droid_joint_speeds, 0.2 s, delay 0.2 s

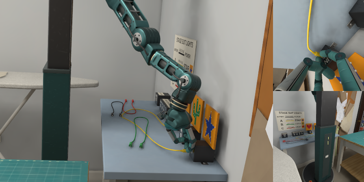R joints 58 42 28 -17 -81 -53, 351 -412 38, 35 0 -94, 94 -2 35, 19, tips 0 29 104, 11 6 150, -10 6 149. Torso joints 800. Base. Camera -56 -1554 491, 18 96 -21, 98 -17 7

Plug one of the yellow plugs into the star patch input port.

[0.01, 0.03, -0.07, 0.00, 0.04, 0.00, 0.97, 0.000, 0.000, 0.000, 0.000, 0.000, 0.000, 0.000, 0.000, 0.000, 0.000, 0.000, 0.000, 0.00]
